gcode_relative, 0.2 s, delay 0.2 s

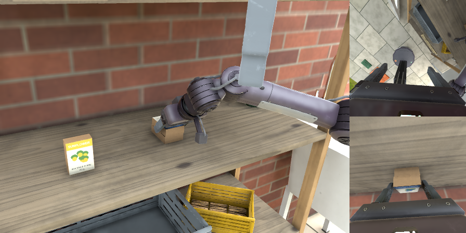R 577 -514 44, 50 -50 -70, 71 71 0, 77. L 371 -66 373, 0 0 -100, 0 -100 0, 110. Camera 371 262 450, 22 -88 -43, -96 -26 4

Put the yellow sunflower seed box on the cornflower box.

T1 G91 G1 X-2.1 Y5.1 Z19.6 A0.0 B0.0 C0.0 S88.4
